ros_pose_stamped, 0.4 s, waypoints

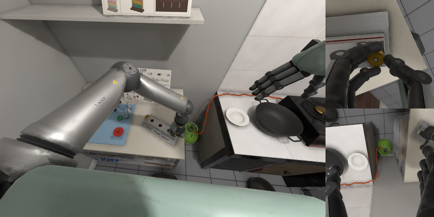R 409 -344 1360, 0 0 -100, 0 100 0, 126, tips 0 -75 145, 23 74 147, 0 74 147, -23 74 147. L 446 -55 903, 3 4 -100, -61 -79 -5, 23, tips 0 15 143, 23 -5 142, 0 -26 148, -23 -4 142. Base. Camera 129 4 1606, 60 6 -80, 10 -99 0
right_pose: {position: {x: 0.4092, y: -0.3444, z: 1.3600}, orientation: {x: 0.000, y: -1.000, z: -0.001, w: 0.001}}
right_gripper: {position: 0.1261}
right_thumb: {thumb_x: 0.0000, thumb_y: -0.0753, thumb_z: 0.1451}
right_index: {index_x: 0.0230, index_y: 0.0737, index_z: 0.1467}
right_middle: {middle_x: 0.0000, middle_y: 0.0737, middle_z: 0.1467}
right_ring: {ring_x: -0.0230, ring_y: 0.0737, ring_z: 0.1467}
left_pose: {position: {x: 0.4459, y: -0.0549, z: 0.9027}, orientation: {x: -0.947, y: 0.321, z: -0.006, w: 0.025}}
left_gripper: {position: 0.0228}
left_thumb: {thumb_x: 0.0000, thumb_y: 0.0146, thumb_z: 0.1432}
left_index: {index_x: 0.0230, index_y: -0.0047, index_z: 0.1416}
left_middle: {middle_x: 0.0000, middle_y: -0.0259, middle_z: 0.1481}
left_ring: {ring_x: -0.0230, ring_y: -0.0038, ring_z: 0.1417}
base: {forward: 0.0000, left: 0.0000, turn_left: 0.000}

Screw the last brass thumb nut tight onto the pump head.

right_pose: {position: {x: 0.4093, y: -0.3443, z: 1.3601}, orientation: {x: 0.000, y: -1.000, z: 0.000, w: 0.001}}
right_index: {index_x: 0.0230, index_y: 0.0736, index_z: 0.1468}
right_middle: {middle_x: 0.0000, middle_y: 0.0736, middle_z: 0.1468}
right_ring: {ring_x: -0.0230, ring_y: 0.0736, ring_z: 0.1468}
left_pose: {position: {x: 0.4455, y: -0.0530, z: 0.9019}, orientation: {x: -0.922, y: 0.386, z: -0.008, w: 0.024}}
left_gripper: {position: 0.0076}
left_thumb: {thumb_x: 0.0000, thumb_y: -0.0057, thumb_z: 0.1333}
left_index: {index_x: 0.0230, index_y: -0.0042, index_z: 0.1416}
left_middle: {middle_x: 0.0000, middle_y: 0.0051, middle_z: 0.1371}
left_ring: {ring_x: -0.0230, ring_y: -0.0037, ring_z: 0.1418}
